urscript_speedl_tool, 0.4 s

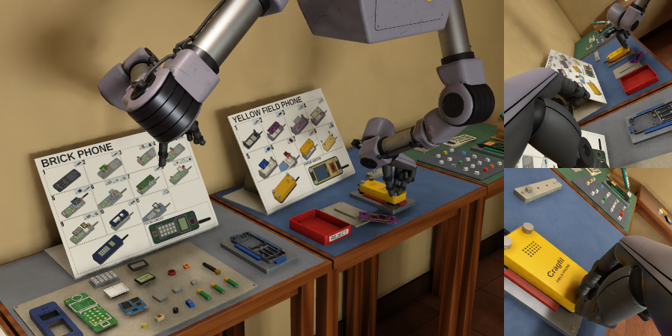R 383 711 1622, 1 100 -1, 74 1 67, 5, tips 15 36 125, 21 56 126, 5 56 125, -11 40 58, -27 38 54. L -177 474 1341, 14 98 11, -64 17 -75, 96, tips 15 12 123, 26 -105 124, 5 -106 125, -16 -106 122, -40 -102 103. Base. Camera 767, -1 36 93, 100 3 0

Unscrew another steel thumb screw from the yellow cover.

speedl(in_tool([0.002, -0.003, -0.001, -0.01, -0.01, -2.05]), a=5) # right
rq_move(255) # right
set_thumb([0.000, 0.000, 0.000]) # right
set_index([0.000, 0.000, 0.000]) # right
set_middle([0.000, 0.000, 0.000]) # right
set_ring([0.000, 0.002, -0.003]) # right
set_little([0.000, 0.002, -0.003]) # right
speedl(in_tool([0.000, 0.000, 0.000, 0.00, 0.00, 0.00]), a=5) # left
rq_move(0) # left
set_thumb([0.000, 0.000, 0.000]) # left
set_index([0.000, 0.000, 0.000]) # left
set_middle([0.000, 0.000, 0.000]) # left
set_ring([0.000, 0.000, 0.000]) # left
set_little([0.000, 0.000, 0.000]) # left
set_base([0.000, 0.000, 0.000])
